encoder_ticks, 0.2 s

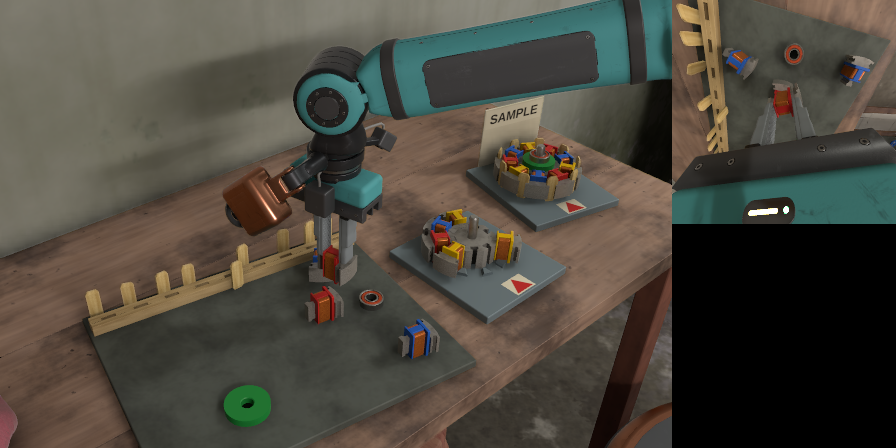R joints 28 7 99 0 73 -69, 649 -312 127, 1 1 -100, -65 76 0, 24. Camera 855 439 710, -22 -79 -57, -96 26 0
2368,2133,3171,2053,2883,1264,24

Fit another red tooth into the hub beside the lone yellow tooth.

2413,2068,3246,2048,2872,1260,0
